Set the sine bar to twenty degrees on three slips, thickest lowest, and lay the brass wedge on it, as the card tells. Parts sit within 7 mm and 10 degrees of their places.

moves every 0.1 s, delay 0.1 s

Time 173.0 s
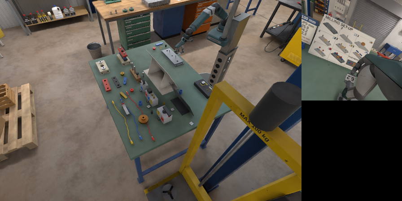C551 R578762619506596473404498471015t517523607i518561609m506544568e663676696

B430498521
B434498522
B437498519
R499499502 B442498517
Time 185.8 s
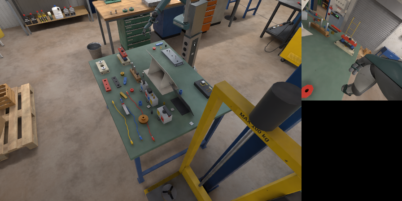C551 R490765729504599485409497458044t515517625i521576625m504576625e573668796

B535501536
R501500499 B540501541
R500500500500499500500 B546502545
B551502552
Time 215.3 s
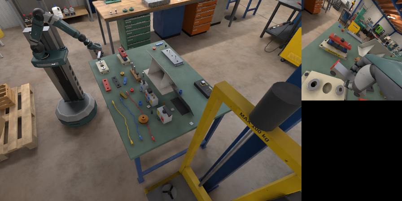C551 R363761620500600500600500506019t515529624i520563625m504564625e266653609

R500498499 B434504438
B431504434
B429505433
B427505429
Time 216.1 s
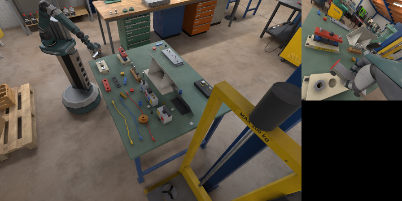C551 R356761624500600500595500467019t515529624i520563625m504564625e262653652

B423506428
B423506429
B425506428
B426505430
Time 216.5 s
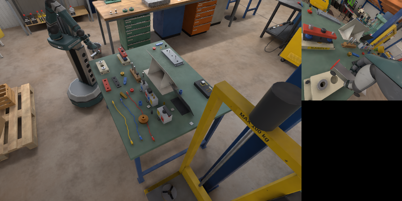C551 R352761627500600500585500447019t515529624i520563625m504564625e267653674

B428505432
B430505434
B433505436
B436504440
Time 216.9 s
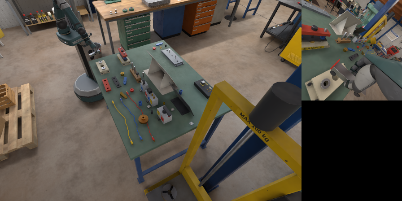C551 R350761630500600500572500431019t515529624i520563625m504564625e276653694

Rt501529489 B440504444
B443504447
B447503451
B451503458
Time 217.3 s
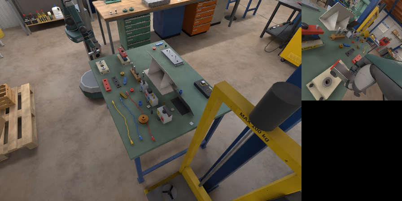C551 R348761633500600500559500419019t514529624i520563625m504564625e287653710

B456502462
B460502466
R500497501 B466501472
B471501477
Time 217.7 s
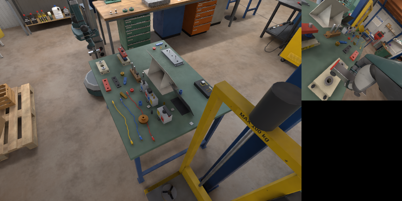C551 R347761636500600500548500412019t514529624i520563625m504564625e297653720

B477501482
R499498500 B482501486
R500498500 B488500492
B494500496
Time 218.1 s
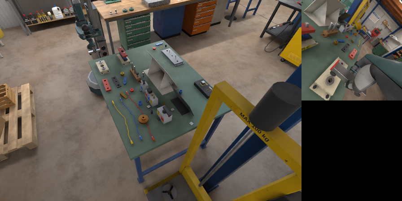C551 R348761638500600500542500409019t514529624i520563625m504564625e303653725

B497500498
B495500498
B488500498
B481500499
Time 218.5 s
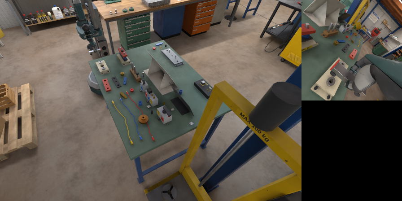C551 R349761638501600501541500409019t514529624i520563625m504564625e305653726

B475500502
B469500505
B463500505
B457500505
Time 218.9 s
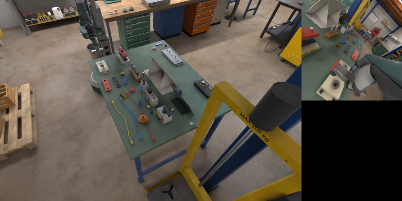C551 R357761642501600501540500409019t514529624i520563625m504564625e313653730

B452499505
B447499506
B442499504
B438499502
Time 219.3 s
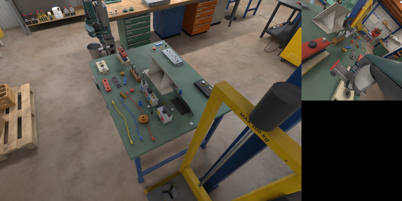C551 R375761652500600501541500409019t514529624i520563625m504564625e331653739

B434499502
B432499502
B429499501
B427499501
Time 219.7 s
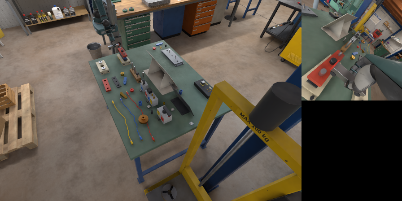C551 R403761666500600500542500409019t514529624i520563625m504564625e362653755

B425499500
B424499499
B423500499
B424500499
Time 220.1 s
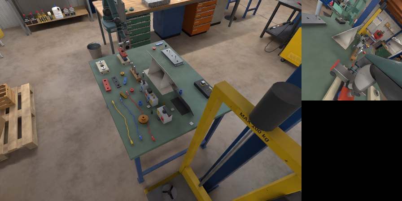C551 R428761680500600500542500409019t514529624i520563625m504564625e383653767

B425500500
B426499500
B427500500
B430500499
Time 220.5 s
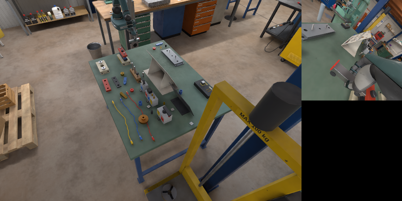C551 R456761695500600500542500409019t514529624i520563625m504564625e411653782

B434500500
Rt503529489 B437500501
B440500500
B444500500
